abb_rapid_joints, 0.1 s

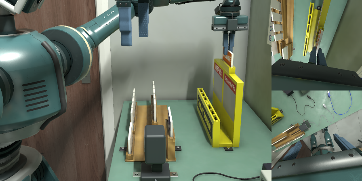R joints 145 12 -104 83 -37 98 -112, 352 -8 398, 0 0 -100, 0 -100 0, 110. L joints -47 138 29 46 -50 93 -86, 525 504 273, 0 1 -100, 96 26 0, 5. Torso joints 379. Base. Camera 560 -674 495, -29 91 -30, 96 29 -3
T_ROB_R: MoveAbsJ [145.4,12.3,-103.7,83.0,-36.7,97.5,-112.4], vmax, fine, tool0;
T_ROB_R: g_MoveTo 110.0;
T_ROB_L: MoveAbsJ [-46.7,138.1,29.4,46.3,-49.7,93.0,-86.1], vmax, fine, tool0;
T_ROB_L: g_MoveTo 5.2;
Set_torso [379.4];
Set_base [0.0,0.0,0.0];

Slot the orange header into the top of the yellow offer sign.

T_ROB_L: MoveAbsJ [-47.0,138.2,29.5,45.8,-49.6,93.1,-86.3], vmax, fine, tool0;
T_ROB_L: g_MoveTo 24.2;
